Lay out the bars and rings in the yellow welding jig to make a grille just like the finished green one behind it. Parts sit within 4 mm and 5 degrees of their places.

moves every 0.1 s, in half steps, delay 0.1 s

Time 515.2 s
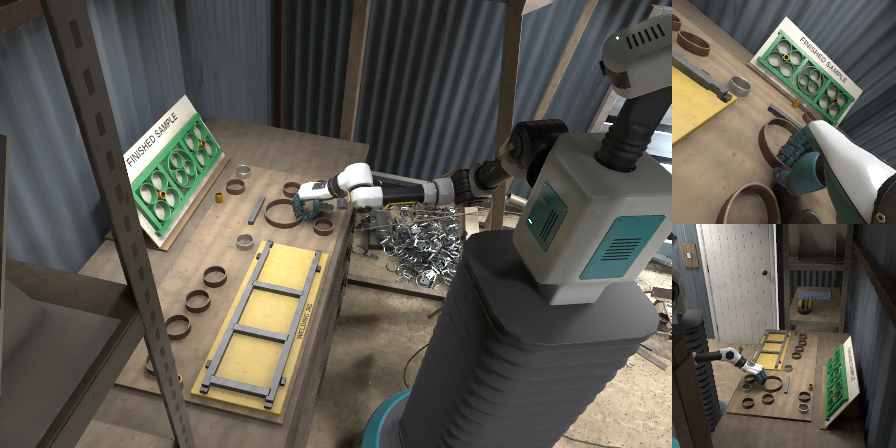C541 R495732519476597505405476519004t515536624i521555626m504556625r488560622l472557609e610691512

Rt499502500i500499499m500495500
Rt501513495i500491496m500497498r500499500l500495500
Rt503525488i499483492m501494496r500498499
Rt504535481i498480489m501492494r500497499
R500492494500498500500t504534482r500497499
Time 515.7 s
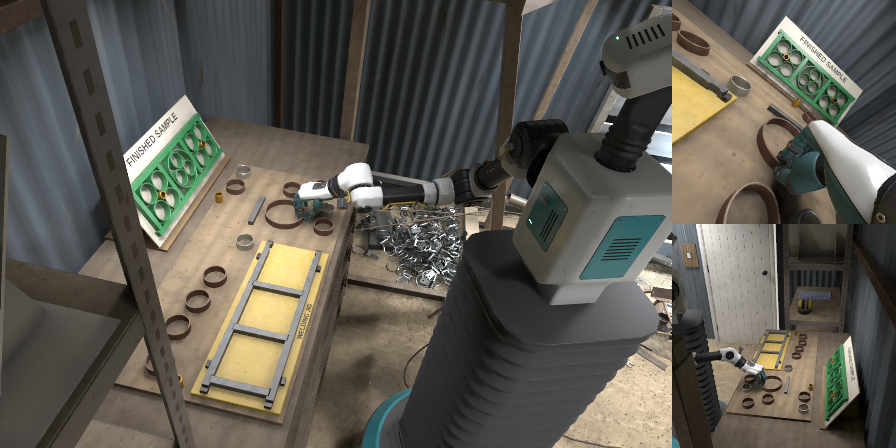C541 R495732519476597505405476520000t515537624i522551626m504552625r488560621l472550610e610691512

R500478489501494501500t505535482i497481490m500490495l501499500
R501458475501488501500t504533483i496479490
R503438456501480501500m501489495r501496499
R500424436500474500500t504531484i497475488
R498422416500468500500
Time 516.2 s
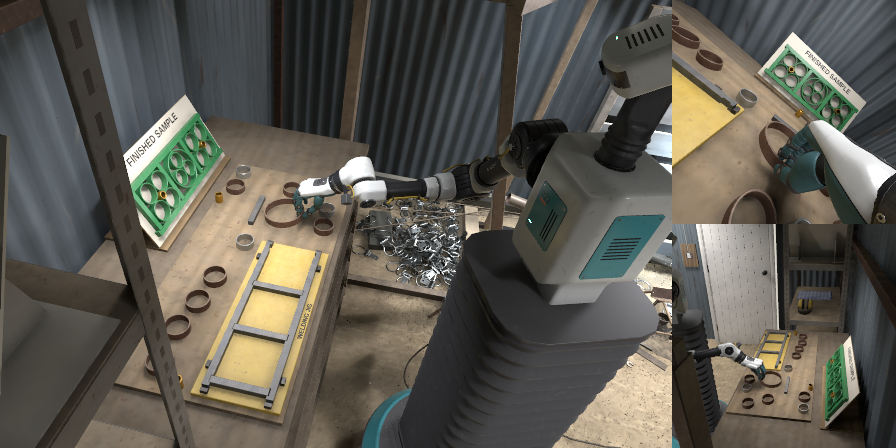C541 R496724513476597503404476510000t516540623i522554626m503553625r488559621l473549610e611689515

R499436402499466501500
R499454394499466501500
R499472391500466500500
R498482390500466500500
R498490390499466501500
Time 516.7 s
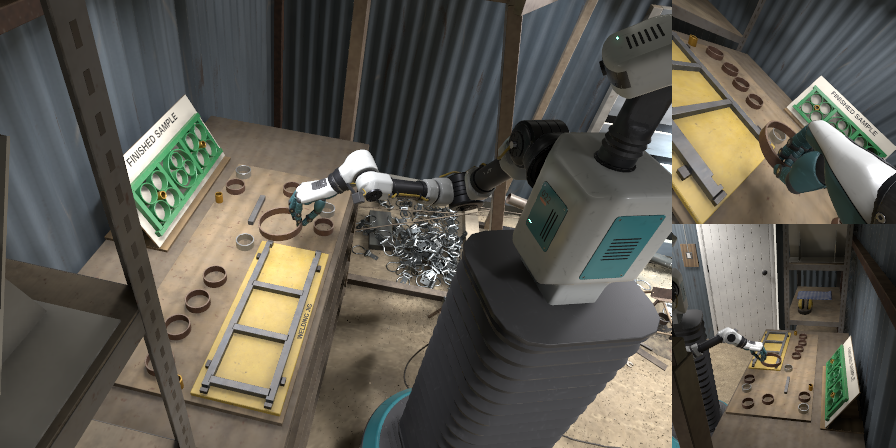C541 R495713489477597496404476483000t516540623i522554626m504552625r488559621l473549610e607692509

R499494388499466501500
R499496391500466503500
R499496391500466503500
R499496394500466500500
R499494400500466500500t502531484r500497499
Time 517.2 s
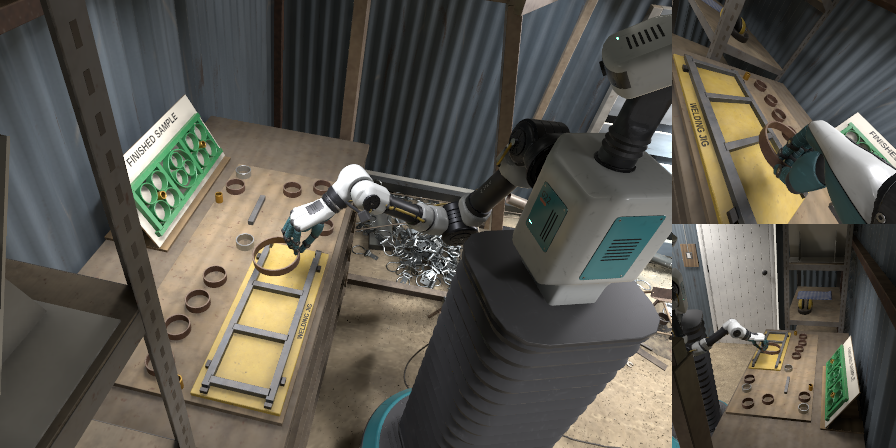C541 R495713462478597489414476456000t516540623i522554626m504552625r488559621l473549610e599702486

R500494409500470500500
R501496422499474501500
R500496436499480501500
R501502452499486501500
R501508466499492501500
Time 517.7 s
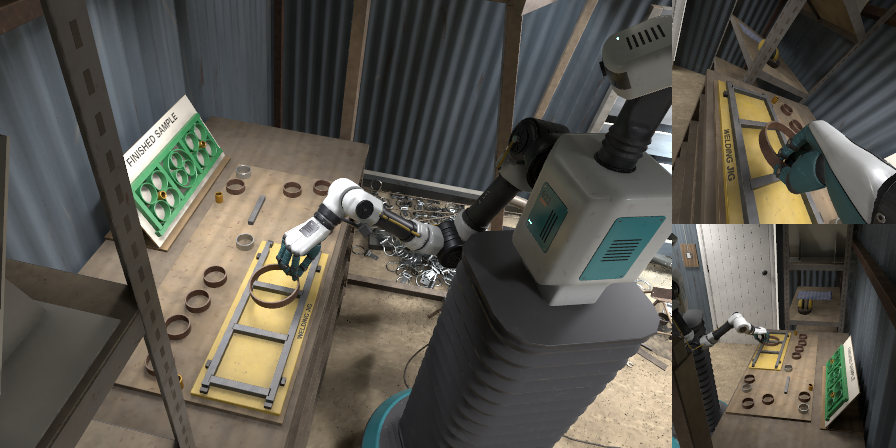C541 R494713442481597485426476438000t516540623i522554626m504552625r488558621l473549610e593703467

R502516479
R503518489
R503514494
R503508497
R501500499
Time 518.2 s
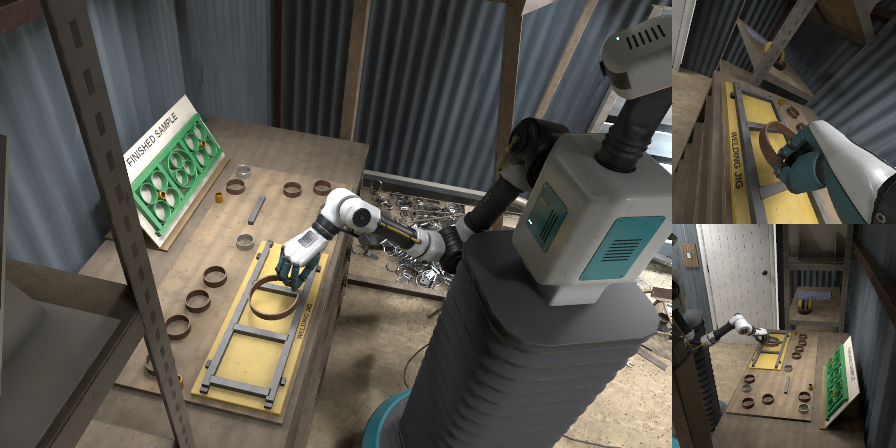C541 R495717439482597484427476436000t516540623i522554626m504552625r488558621l473549610e594703462

hold
hold
hold
R501506499499498501500
R501516499499496501500t501531485i497474487
R503522500
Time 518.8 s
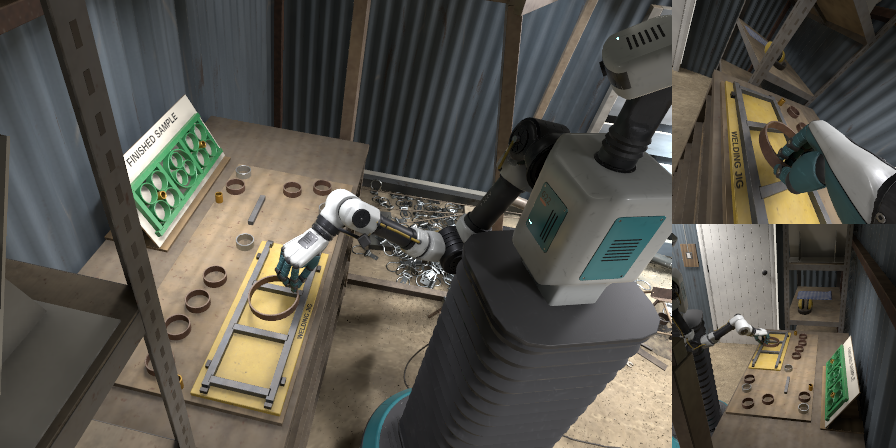C541 R494718439482597484427475436000t516540623i522554626m504552625r488558621l473549610e594704463

R501516499
R497514494
R492508491
R489504488
R488500490
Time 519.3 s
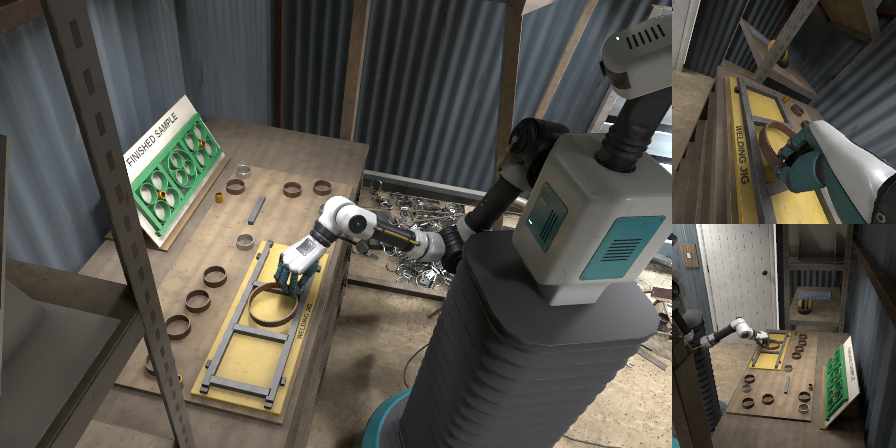C541 R494724438482597483428475435000t516540624i521554626m504552625r488558621l473549610e594704463

R492502491
R495506494
R500508497
R503508497
R506508500
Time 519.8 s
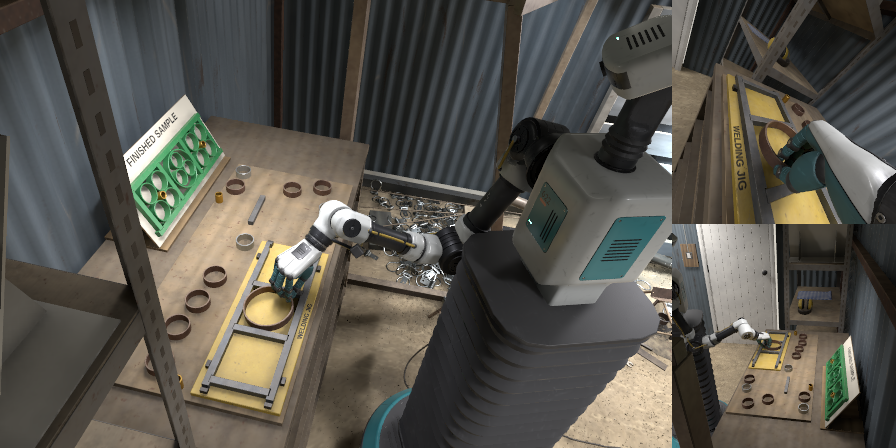C541 R491726437482597483428475435000t516540624i521553626m504552625r488558621l473549610e593703461

R506510500
R507508502
R506508500
hold
hold
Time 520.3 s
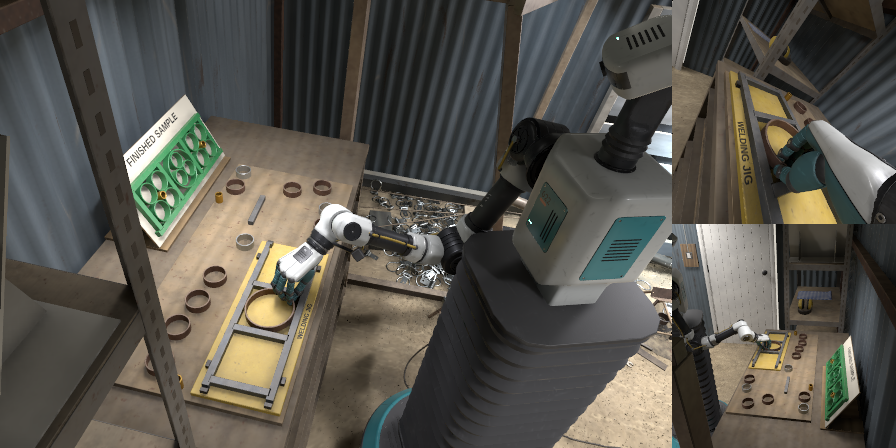C541 R492729437482597483428475435000t516540624i521553626m504552625r488558621l473549610e594704462

hold
R503498500501500499500t501524489i498481491m501492496
R503496500t500508497i499493498m500497499r500499500
R501494499t500499500i500501500m500501500r500501500l500501500
R503492497t500497500i500503500m500503500r500503500l500504500
R503492497t500496500i500507501m500505500r500505500l499505500
